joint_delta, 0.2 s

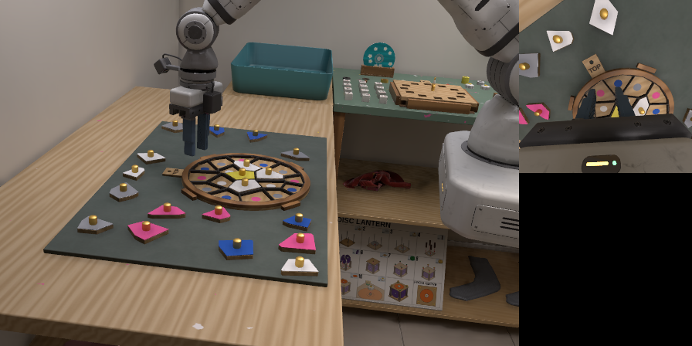R joints -15 44 89 0 47 27, 640 151 70, -1 0 -100, -22 -98 0, 32. Torso joints 511. Camera 269 1085 447, 23 -89 -39, -96 -28 7

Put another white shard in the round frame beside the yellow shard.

R531575348499571470501
